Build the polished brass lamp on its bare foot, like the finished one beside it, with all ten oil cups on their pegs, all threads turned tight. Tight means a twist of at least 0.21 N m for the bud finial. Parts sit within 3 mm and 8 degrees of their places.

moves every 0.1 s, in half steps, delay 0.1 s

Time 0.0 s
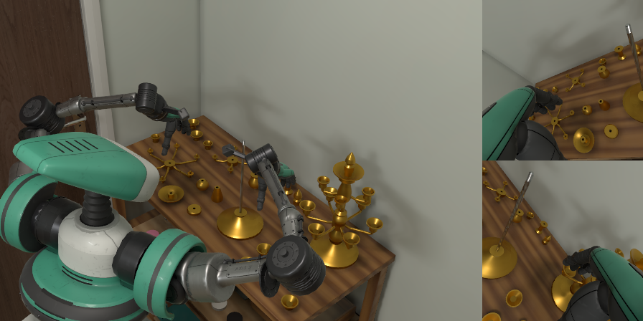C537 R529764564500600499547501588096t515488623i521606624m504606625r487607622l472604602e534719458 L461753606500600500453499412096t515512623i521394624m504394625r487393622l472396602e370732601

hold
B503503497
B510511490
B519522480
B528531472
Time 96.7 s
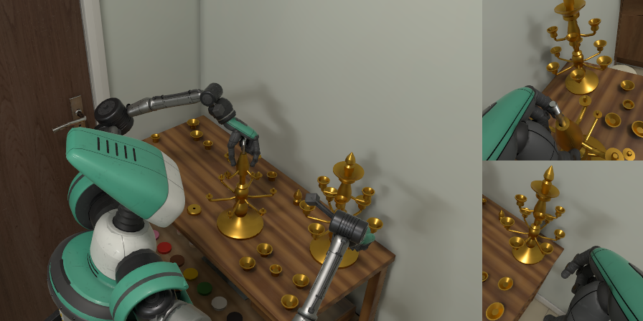C537 R567756506481597517565500576038t515511625i515583625m506544574r490540566l479539560e521760426 L510771607497593462400495496028t516484625i514426626m507456564r490458556l478459552e410756640

Lt499502500m499501507r500501504l501502506
L500496502i501499500m499500505r500503504
L499484508t500499500r500502503l500500503
L498468520498498500500t500501500i500498500m500499502r500501503l500500502
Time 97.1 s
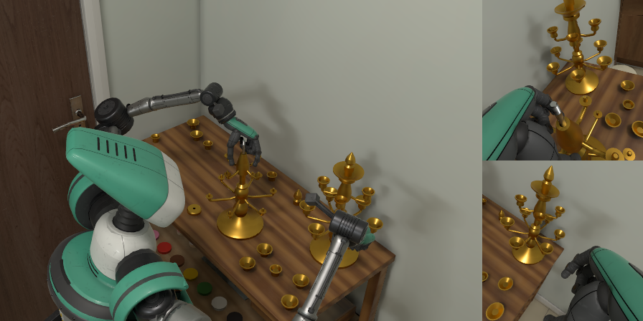C537 R567756506481597517565500576038t515511625i515583625m506544574r490540566l479539560e521760426 L510771607497593462400495496034t515488625i515420626m506457573r490460562l479461558e410756640

L493450534498496500500t500503500i500496500
L482440545498496500500
L464444551498496498500r500499501
L446458552498496498500r500499501
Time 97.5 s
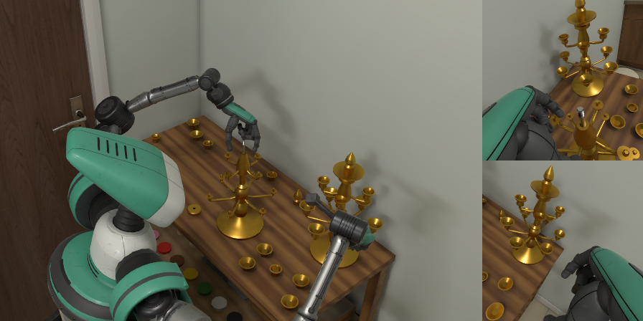C537 R567756506481597517565500576038t515511625i515583625m506544574r490540566l479539560e521760426 L508760614498592461400495494039t515490625i515416626m506456574r490461564l478461559e411755640

L424488546498496500500r500499501
L413516537498496500500
L412542527496494500500
L416558519496494498500
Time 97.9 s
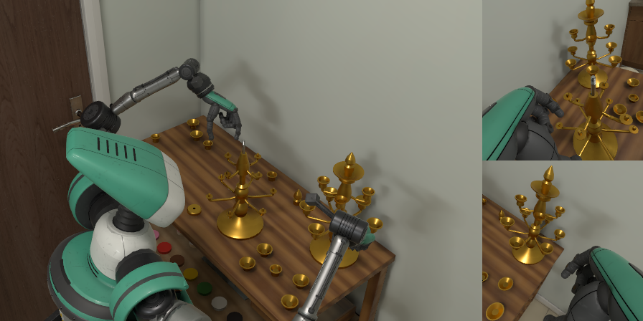C537 R567756506481597517565500576038t515511625i515583625m506544574r490540566l479539560e521760426 L493759623501591460401496490039t515491625i515416626m506456574r490460566l478461559e399759640

L423572512496496500500
L431580509496496500500
L441588505496496500500e421550460
Re494494500 L450592504496496498500e429548454
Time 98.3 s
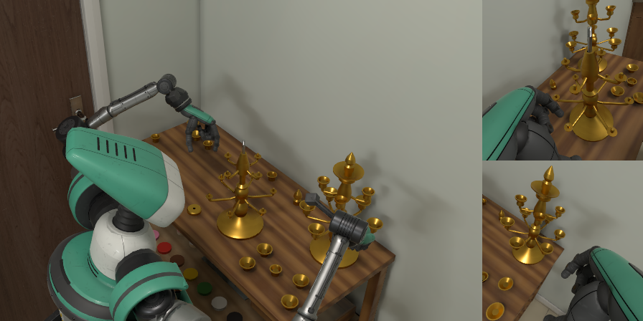C537 R567756506481597517565500576038t515511625i515583625m506544574r490540566l479539560e521760426 L478775626503590457401497486039t515491625i515416626m506456574r490460566l478461559e381770634

L460596503496496498500e438544453
L470596500496496498500e447532456
L480604494496496500500e457524460
L495604490496498498500e470516470
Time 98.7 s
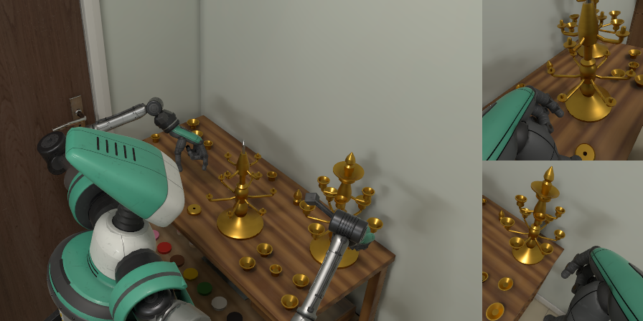C537 R567755506481597517565500576038t515511625i515583625m506544574r490540566l479539560e520759426 L470795626506589454401498484039t515491625i515416626m506456574r490460566l478461559e367778625

L507596483496498498500e481506480
L512588473496500498500e487504487
L510564471496500498500
L506538472
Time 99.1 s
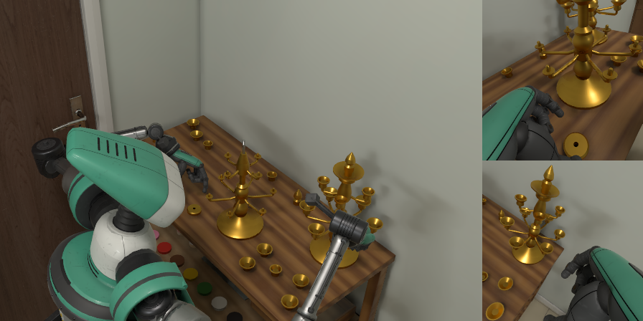C537 R567756506481597517565500576038t515511625i515583625m506544574r490540566l479539560e520759426 L471814621508587451401499483039t515491625i515416626m506456574r490460566l478461559e363781620

L501518484
L501506492
hold
hold
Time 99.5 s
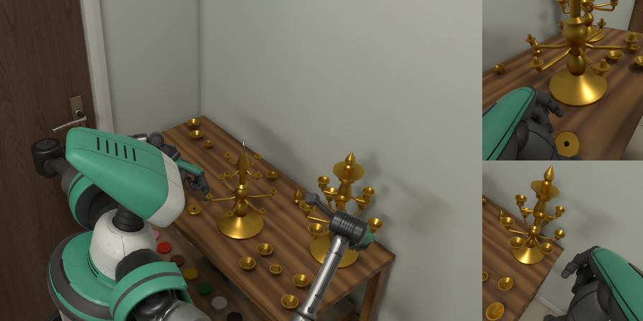C537 R567756506481597517565500576038t515511625i515583625m506544574r490540566l479539560e520759425 L472818618508587451401500483039t515491625i515416626m506456574r490460566l478461559e362781619

L500516504
L502534504
L502546504
L500546502t500498500i500502500
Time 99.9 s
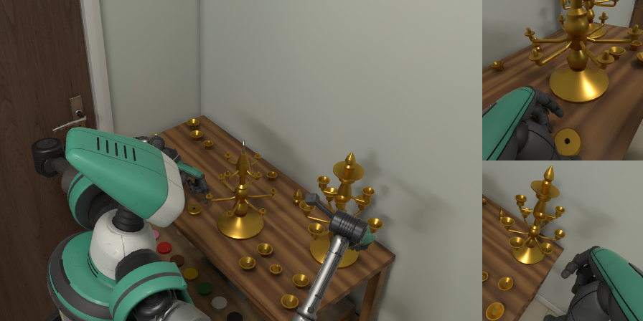C537 R567756506481597517565500576038t515511625i515583625m506544574r490540566l479539560e520759425 L472822619508587451401500483039t515491625i515416626m506456574r490460566l478461559e362780620

L500538500t500496500i500504500
L500526500
Lt500497500i500504500
L498506500t499497500i500505500
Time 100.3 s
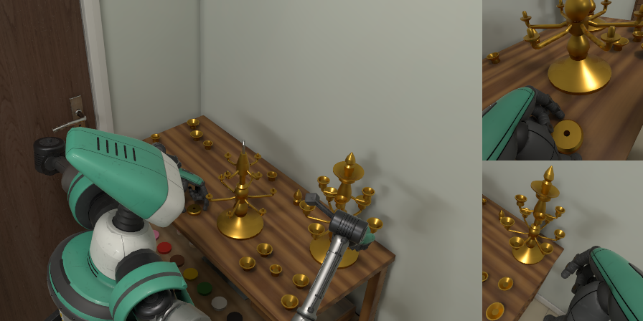C537 R567755506481597517565500576038t515511625i515583625m506544574r490540566l479539560e520759426 L472829619508587451401500483035t517488625i515420626m506456574r490460566l478461559e362779620

Lt499496500
Li500505500
Lt498495500i499505500
Li499506500
hold
Lt498495499i500507499
Lt498500499i500497499
L500504500t498506499i500490499
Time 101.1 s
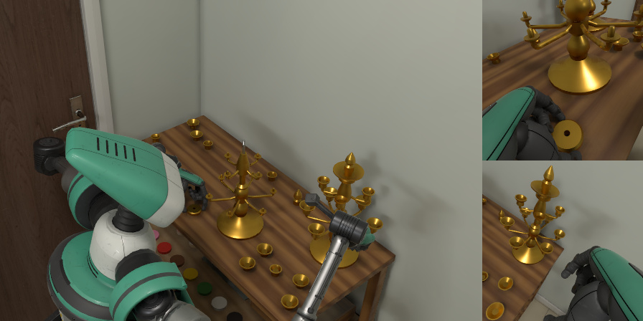C537 R567756506481597517565500576038t515511625i515583625m506544574r490540566l479539560e520759425 L472829619509587451401500483030t517485625i515424626m506456574r490460566l478461559e362780620

L500498500500498500500t497507500i500489500e498508496
L500486500t497508500i500490500
L498472498500500500500t497506500i500497500
L498456498500502500500t500501500i500502500
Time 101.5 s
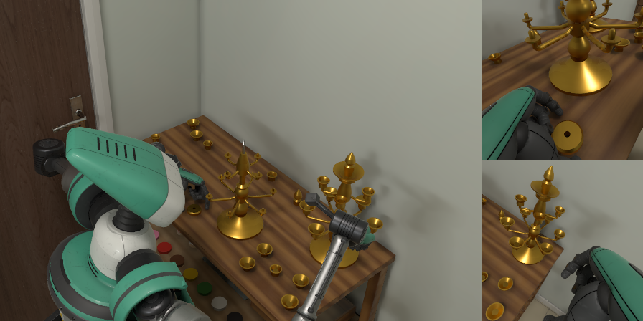C537 R567756506481597517565500576038t515511625i515583625m506544574r490540566l479539560e520759425 L472827619509587451402500482043t514492624i515412625m506456574r490460566l478461559e362781620

L500450500t501498500
L500456500
L500468500i500501500
L500482500
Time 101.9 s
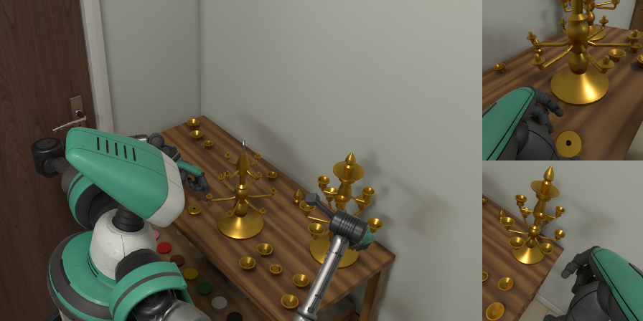C537 R567756506481597517565500576038t515511625i515583625m506544574r490540566l479539560e520759425 L472818619509587451401500483041t515492624i515415625m506456574r490460566l478461559e362780620

hold
hold
hold
L500518500
L500536500
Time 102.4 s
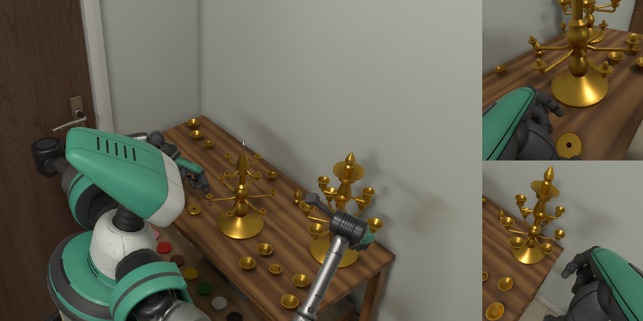C537 R567756506481597517565500576038t515511625i515583625m506544574r490540566l479539560e520759425 L472817619509587451401500483040t515491624i515415625m506456574r490460566l478461559e362780620

L498548500e502506498
L498548500t500497500i500503500
L500538500t500495500i500505500
L500526500t500495500i500505500
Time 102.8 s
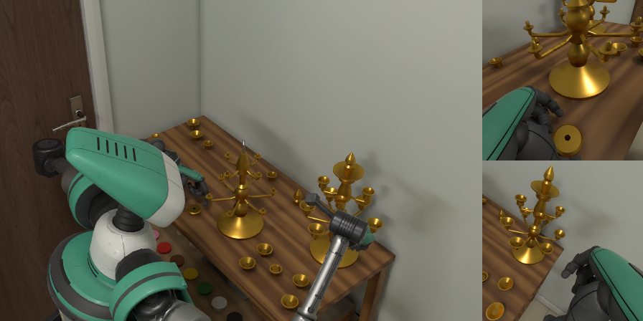C537 R567756506481597517565500576038t515511625i515583625m506544574r490540566l479539560e520759425 L472825619509587451401500483039t515491624i515416625m506456574r490460566l478461559e362781620

L500512500t500496500i500505500
Lt500497500i500505500
Lt500496500i500505500
Li500505500
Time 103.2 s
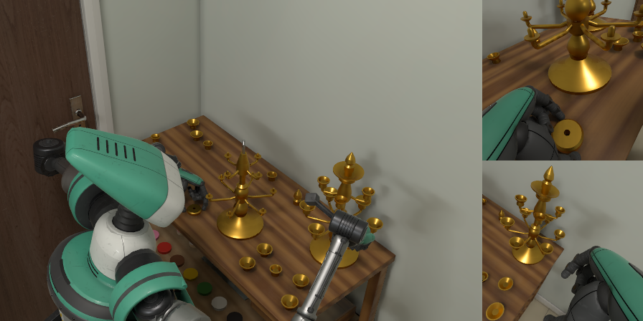C537 R567755506481597517565500576038t515511625i515583625m506544574r490540566l479539560e520759426 L472828619509587451401500483031t515486624i515423625m506456574r490460566l478461559e362780620

Lt499496500i500499500
Lt499495500
Li500499500
Lt499499500
Lt499492499i500508499m500500499
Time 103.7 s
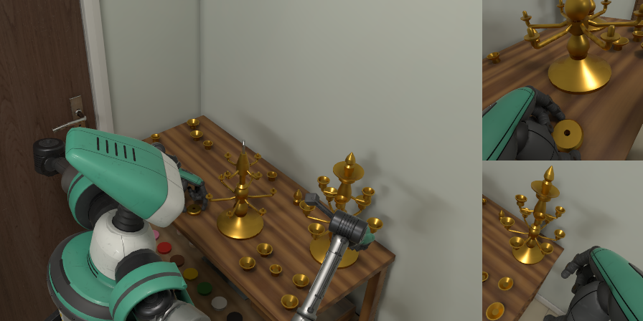C537 R567756506481597517565500576038t515511625i515583625m506544574r490540566l479539560e520759426 L472829619508587451401500483029t516484624i515423625m506456574r490460566l478461559e362780620

Lt500485497i501516497m500500497r500500497l501500497
L500500500t500479496i502520496
L500498500m500500497r500500497
Lt500479496i502520496m500500497r500500497l501499498
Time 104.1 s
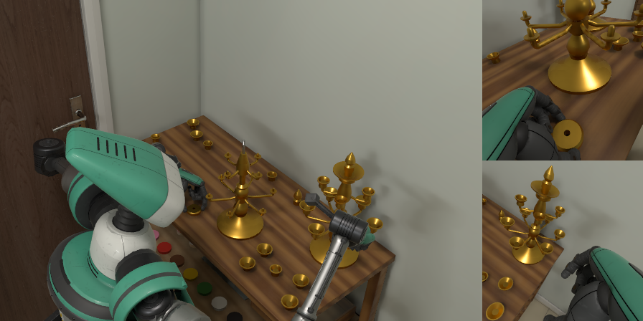C537 R567756506481597517565500576038t515511625i515583625m506544574r490540566l479539560e520759425 L472829619508587451401500483026t516483624i515426625m506456571r490460563l479461557e362780620

Lm500500497l501499498
Li503520495m500500497r500500497l500500498
Lm500500497r500500497l500500498
hold
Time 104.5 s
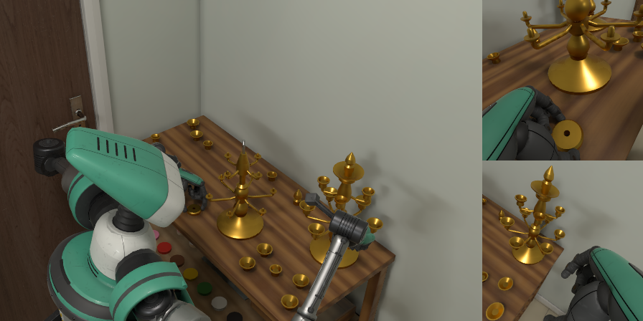C537 R567756506481597517565500576038t515511625i515583625m506544574r490540566l479539560e520759425 L472828619509587451401500483026t516483624i515426625m506456567r491460560l479460554e362780620

Lt501479496m500500497r499499498l500499498
hold
hold
L498480504500498500500m500499498r500499499l500499499
L495456508500494500500
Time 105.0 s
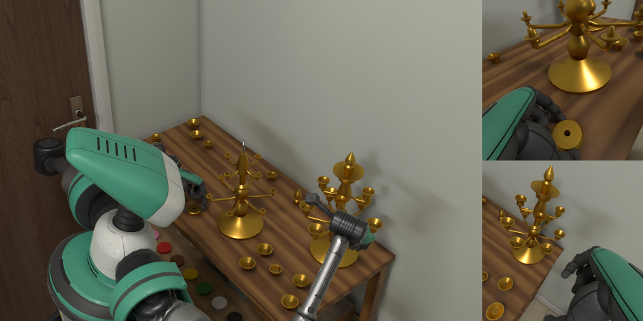C537 R567756506481597517565500576038t515511625i515583625m506544574r490540566l479539560e520759426 L472828619508587451401500483026t515483624i515426625m506456564r490459557l479459552e362780620

L493428511500490500500
L495408516500488500500r500499499e493510491
L498396520500490500500
L504394522498490500500
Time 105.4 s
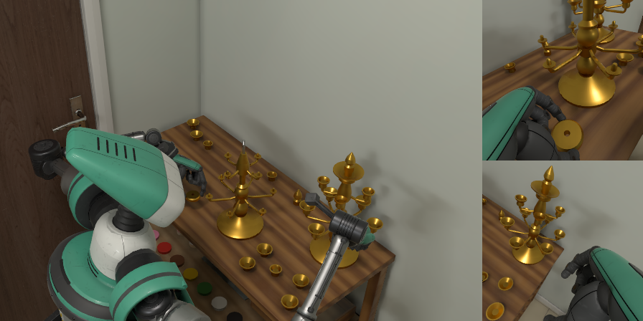C537 R567756506481597517565500576038t515511625i515583625m506544574r490540566l479539560e520759426 L471813622512587452403500476027t515483624i516426625m506455562r490458556l478458551e361781618

L514396521498490500500t503478495r500499500
L522398520500490500500
L532400521500492500500
L543404519500494500500
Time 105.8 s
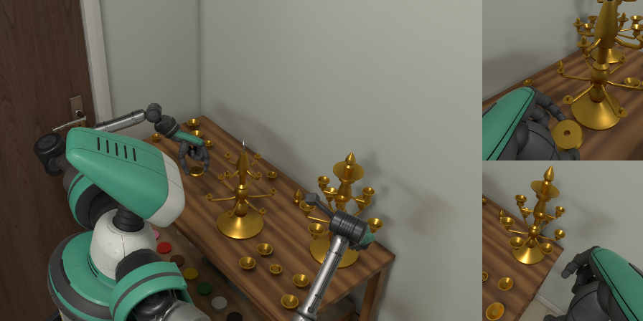C537 R567756506481597517565500576038t515511625i515583625m506544574r490540566l479539560e520759426 L474792627515587453405500469027t516483624i516426625m506455562r490457556l478458551e365779623

L555408516
L563414513500498498500
L570418506
L572424502
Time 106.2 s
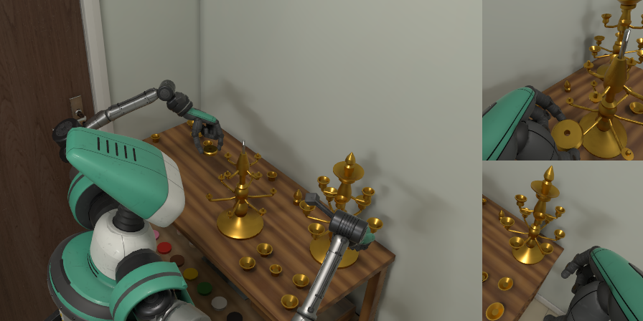C537 R567756506481597517565500576038t515511625i515583625m506544574r490540566l479539560e520759426 L486774630517587453406500467026t516482624i515426625m506455562r490457556l478458551e378771633

L577426494500502500500
L577428488500506500500e591450521
L576428478500510498500e587448515
L571430468500512498500e584450507
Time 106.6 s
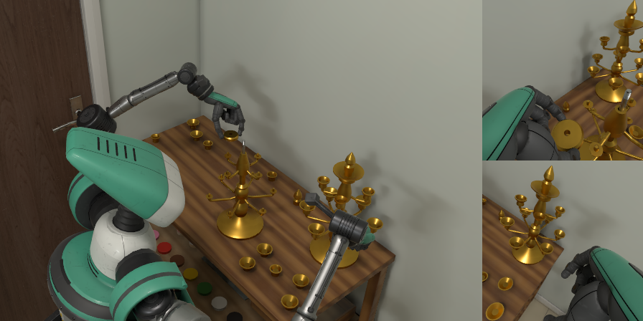C537 R567756506481597517565500576038t515511625i515583625m506544574r490540566l479539560e520759426 L502759628515587452405499470026t516482624i515426625m506455562r490457556l478458551e396762639

L558436450500514500500e574454500
L543442441500514500500
L522458446500512498500
L507476456500510498500
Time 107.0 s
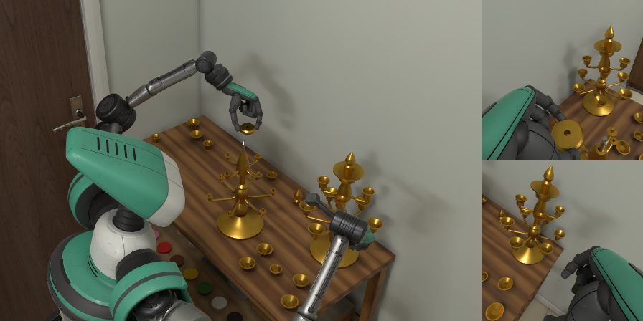C537 R567756506481597517565500576038t515511625i515583625m506544574r490540566l479539560e520759425 L513746618510587451402499479026t516482624i515426625m506455562r490457556l478458551e412752639

L498490476
hold
hold
hold
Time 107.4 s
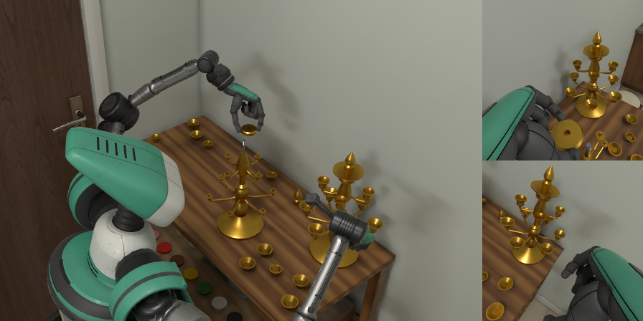C537 R567756506481597517565500576038t515511625i515583625m506544574r490540566l479539560e520759425 L513744614509587451402500482026t516482624i515426625m506455562r490457556l478458551e414750639

hold
L496498496
L495500492
L493500489
L493500487
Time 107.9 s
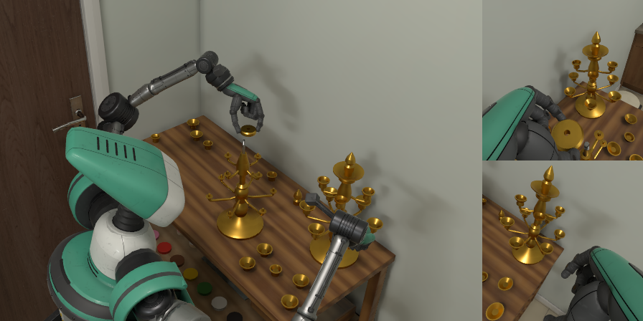C537 R567756506481597517565500576038t515511625i515583625m506544574r490540566l479539560e520759425 L513745613509587451402500482026t516482624i515426625m506455562r490457556l478458551e414751639

L495498490
L495498490t503479496i502520495
L493500489
L493500489500502500500
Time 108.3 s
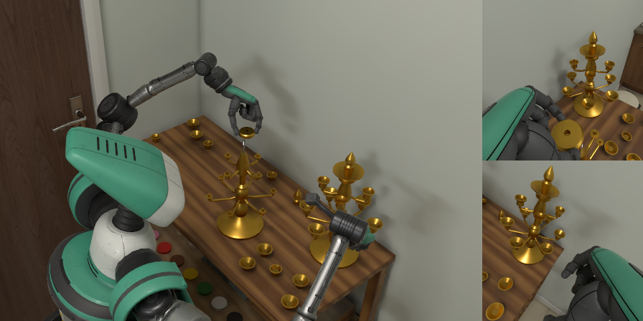C537 R567756506481597517565500576038t515511625i515583625m506544574r490540566l479539560e520759425 L511745611509587451402500482026t517482624i515426625m506455562r490457556l478458551e413751639

L495500490
L495500488
L495500488
L493500489
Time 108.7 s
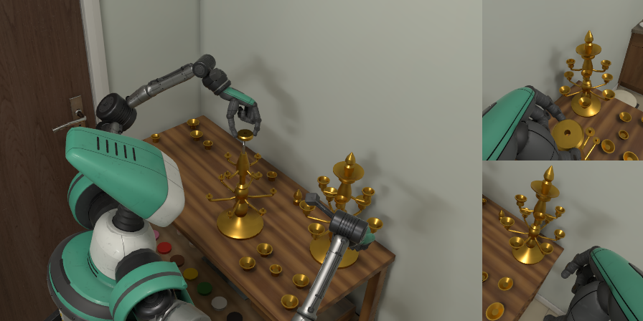C537 R567756506481597517565500576038t515511625i515583625m506544574r490540566l479539560e520759425 L510745608508587451401500483027t517482624i515426625m506455562r490457556l478458551e412751639

L493500491
L496504494
L500508496
L502510498
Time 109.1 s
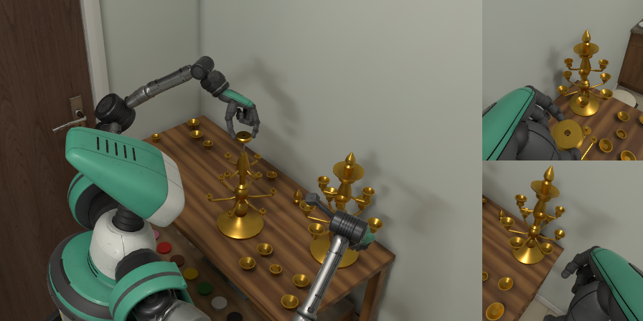C537 R567756506481597517565500576038t515511625i515583625m506544574r490540566l479539560e520759425 L510746607509587451401500483027t517482624i515426625m506455562r490457556l478458551e411752639

L500510500t500479495
L498510500
L498510500
L498510500
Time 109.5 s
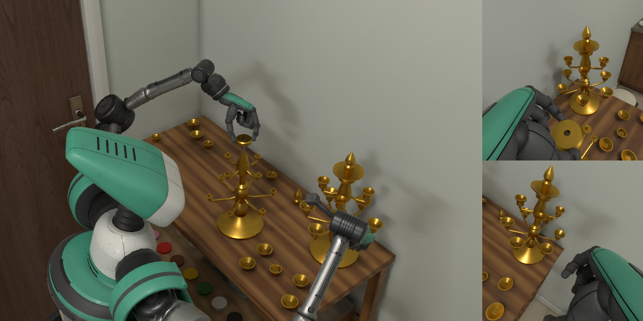C537 R567756506481597517565500576038t515511625i515583625m506544574r490540566l479539560e520759425 L510749607508587451401500483026t516482624i515426625m506455562r490457556l478458551e411753640

L500510500
L500510500
L500510500
L498508500
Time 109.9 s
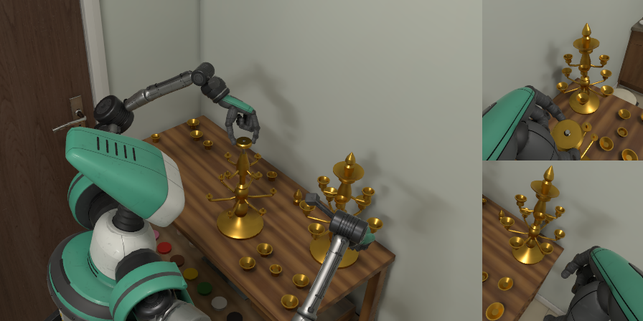C537 R567756506481597517565500576038t515511625i515583625m506544574r490540566l479539560e520759425 L510751607508587451401500483026t516482624i515426625m506455562r490457556l478458551e410754640

L498504500
hold
hold
hold
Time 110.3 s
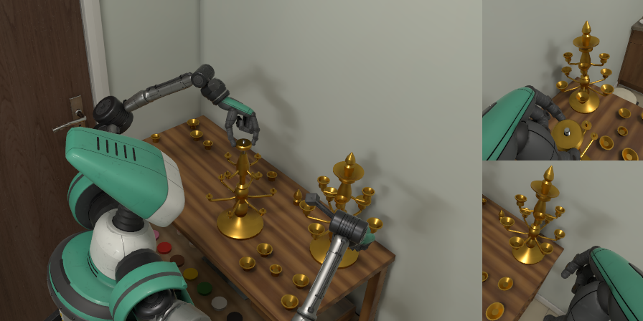C537 R567756506481597517565500576038t515511625i515583625m506544574r490540566l479539560e520759425 L510752607508587451401500483026t516482624i515426625m506455562r490457556l478458551e409754640

L500512502
L500528502
L500532500
L498526500t501484498i501515497
L498512500500498500500t500495499i500505499
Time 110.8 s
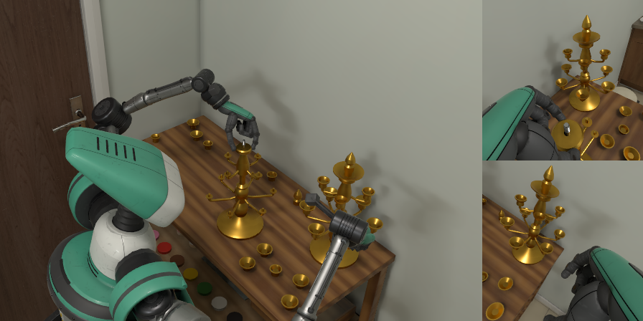C537 R567756506481597517565500576038t515511625i515583625m506544574r490540566l479539560e520759425 L510757607508587451401500483027t516482624i515426625m506455562r490457556l478458551e408756640

Lt500501500i500499500
hold
Lt500501500i501499500
Lt500502500i501498500
L500498500t499505500i500494500m500501502r500501501l500501501
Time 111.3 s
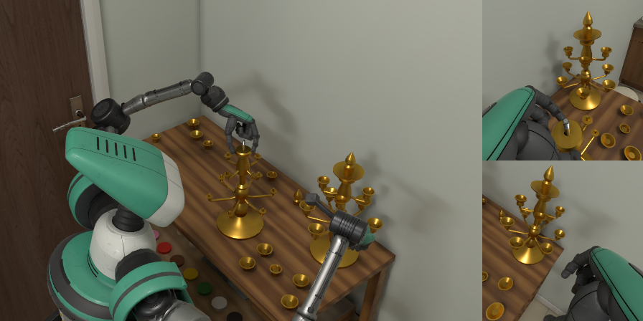C537 R567756506481597517565500576038t515511625i515583625m506544574r490540566l479539560e520759425 L510758607509587451402500482030t516485624i515424625m506455562r490457556l478458551e407757640

Lt499507500i500492500m500501506r500502504l500502504
Lt499505500r500501503l500501503
Li500497500m500500506r500501506l501501505
L500498504500502500500m500500506r500501505l501501504
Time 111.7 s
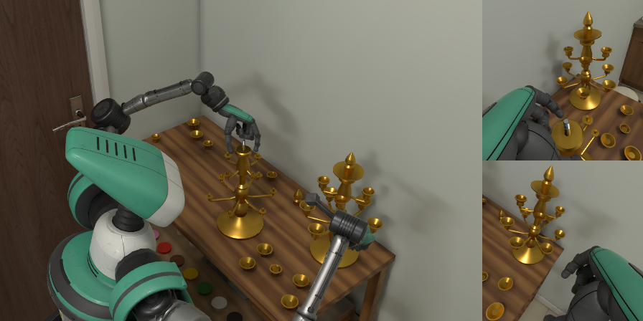C537 R567756506481597517565500576038t515511625i515583625m506544574r490540566l479539560e520759425 L510758607509587451402500482039t516491624i515416625m506456567r490459559l478460554e407757640

L496490520t500499500r500501505l501501504
L491484539500504500500t500496500i500503500m500500503e494494498
L477484558500504500500t500491500i500508500
L460492571500506500500t500488500i500512500
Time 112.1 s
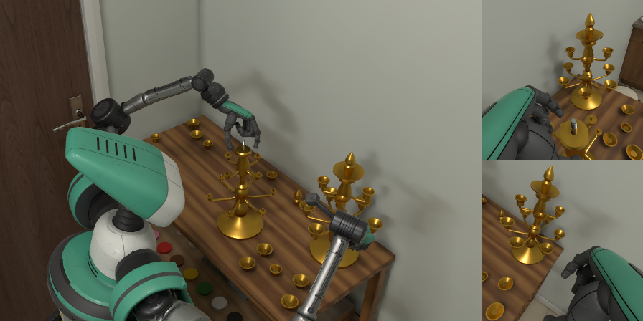C537 R567756506481597517565500576038t515511625i515583625m506544574r490540566l479539560e520759425 L509757611508587451401500484039t515490624i515416625m506456573r490460565l479461559e407756640

L440518567500506500500t500489500i500512500
L427542554t500492500i500505500
L421562536500504500500t500498500i500504500
L422572524t500501500i500501500
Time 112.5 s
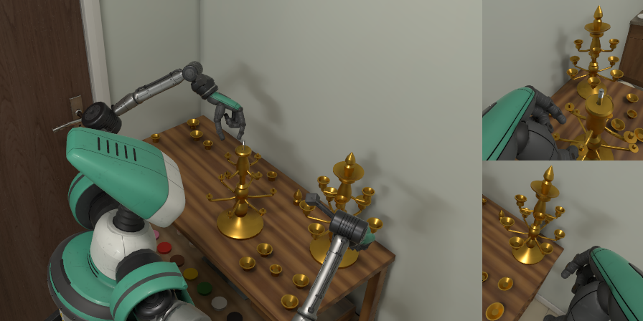C537 R567756506481597517565500576038t515511625i515583625m506544574r490540566l479539560e520759426 L498760624506586450401500487019t515477624i515429626m506456574r490460566l479461559e398761640

L424580516t500497499i500507499
L429582512t500499500i500501500
L431584511t500496499i500504499
L433586511t500500501i500498500e429538458
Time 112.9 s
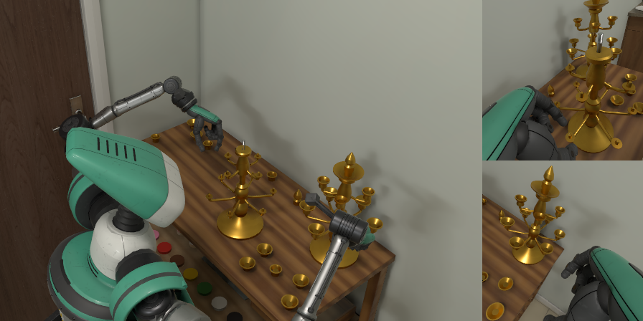C537 R567756506481597517565500576038t515511625i515583625m506544574r490540566l479539560e520759426 L482776628506586450401500489015t515475624i516433625m506456574r490460566l479461559e381770634

L433588513502500500500e433536455
L437588515502498500500e440532453
L436586519e446524452
L436588523500496502500e452520452
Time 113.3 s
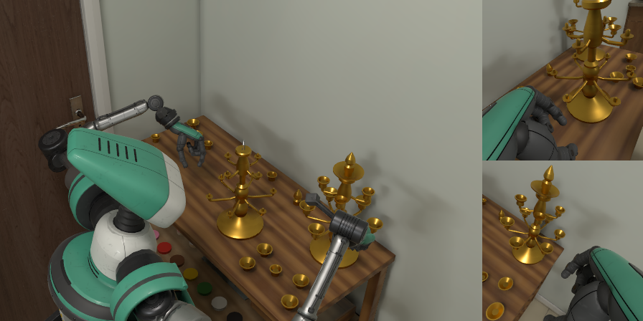C537 R567755506481597517565500576038t515511625i515583625m506544574r490540566l479539560e520760426 L469794630507587451401501488016t515475625i516432625m506456574r490460566l479461559e366777624

L436584525500494502500e458520452
L440576525e463516457
L450558518500496500500e473514466
L463536511
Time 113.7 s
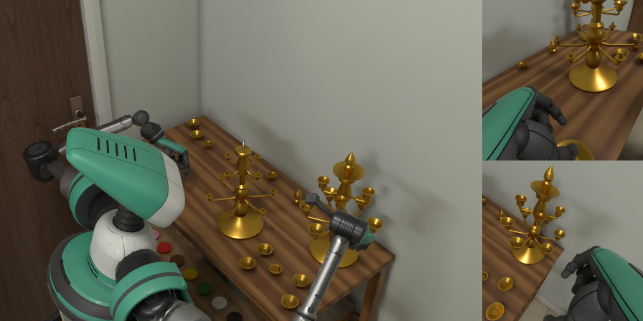C537 R567756506481597517565500576038t515511625i515583625m506544574r490540566l479539560e520759426 L456811635508587450401500485016t515475625i516431625m506456574r490460566l479461559e357781614

L480518504
hold
hold
L500498502
